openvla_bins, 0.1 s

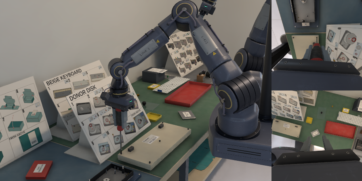R 293 -311 1699, -36 84 41, 23 -34 91, 38. L -60 129 1377, 2 94 34, -78 -19 59, 29. Base. Camera 754, -2 -94 -34

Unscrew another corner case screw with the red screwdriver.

128 128 128 128 128 128 89 128 128 128 127 85 113 1 128 128 128
